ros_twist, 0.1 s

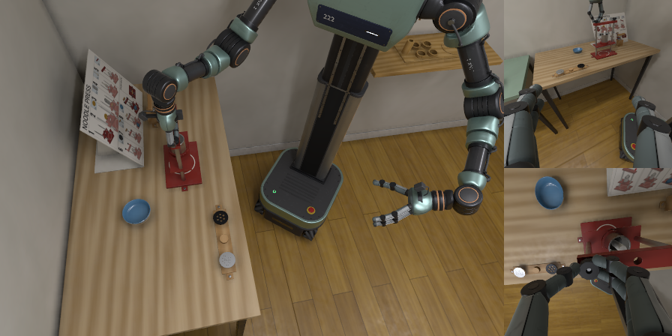R 589 -366 271, 1 0 -100, -80 -60 -1, 18, tips 0 -19 144, 12 14 145, -12 19 147. L 445 300 254, 29 -86 -41, -96 -27 -11, 126, tips 0 75 145, 12 -74 147, -12 -74 147. Base. Camera 1066 151 1152, -49 -23 -84, -49 87 5

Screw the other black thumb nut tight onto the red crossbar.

right_twist: {linear: {x: 0.000, y: 0.000, z: 0.000}, angular: {x: 0.01, y: -0.01, z: -0.14}}
right_gripper: {position: 0.003}
right_thumb: {thumb_x: 0.000, thumb_y: 0.000, thumb_z: 0.000}
right_index: {index_x: 0.000, index_y: 0.010, index_z: 0.006}
right_middle: {middle_x: 0.000, middle_y: 0.000, middle_z: 0.000}
left_twist: {linear: {x: 0.001, y: -0.005, z: 0.001}, angular: {x: 0.00, y: 0.00, z: 0.00}}
left_gripper: {position: 0.126}
left_thumb: {thumb_x: 0.000, thumb_y: 0.000, thumb_z: 0.000}
left_index: {index_x: 0.000, index_y: 0.000, index_z: 0.000}
left_middle: {middle_x: 0.000, middle_y: 0.000, middle_z: 0.000}
cmd_vel: {linear: {x: 0.002, y: -0.003}, angular: {z: -0.01}}
